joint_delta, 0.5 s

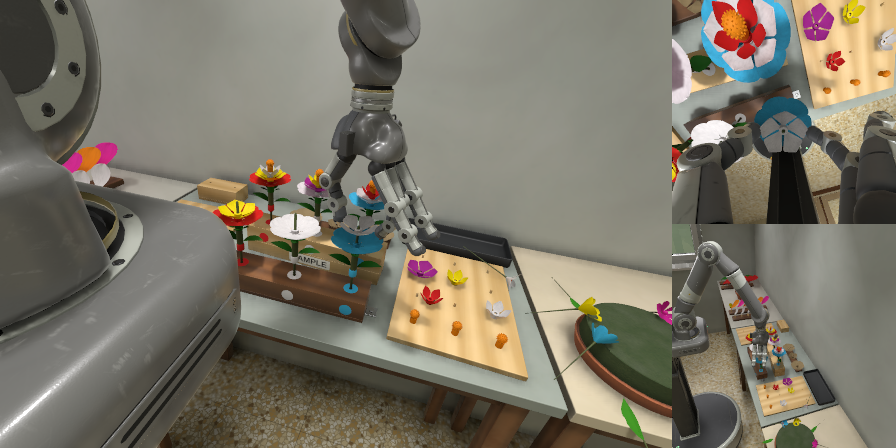R joints -6 24 -26 127 6 37 71, 456 -136 198, -1 -3 -100, -37 -93 4, 61, tips 0 -43 176, 30 114 166, 0 41 178, -30 116 165. Torso joints 841. Base. Camera -23 -204 451, 85 19 -49, 27 -96 8

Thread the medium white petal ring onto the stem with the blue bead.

R513522514501525473492486t500502500i500505495m500498500r500504497 B500500500
